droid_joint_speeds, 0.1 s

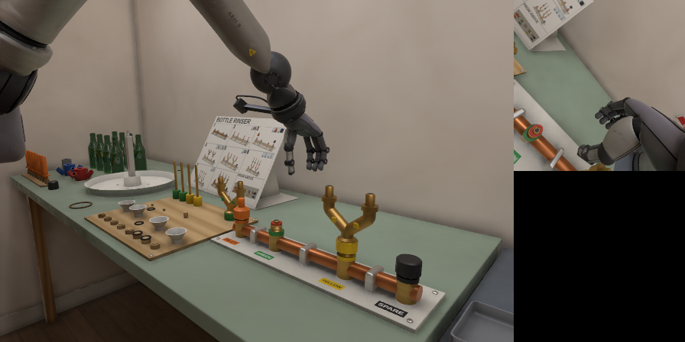R joints 150 29 -16 100 14 -9 -46, 523 -359 186, -1 -2 -100, 100 -3 -1, 48, tips 13 9 104, 18 69 105, 4 70 105, -11 70 102. Torso joints 761. Base. Camera -16 -775 318, 69 70 -20, 71 -71 -1

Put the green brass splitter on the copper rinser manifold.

[-0.17, -0.52, 0.37, 0.28, 0.23, 0.37, 0.35, 0.41, 0.000, 0.000, 0.000, 0.000, 0.000, 0.000, 0.000, 0.000, 0.000, 0.000, 0.000, 0.000, 0.000, 0.000, 0.000, 0.00]
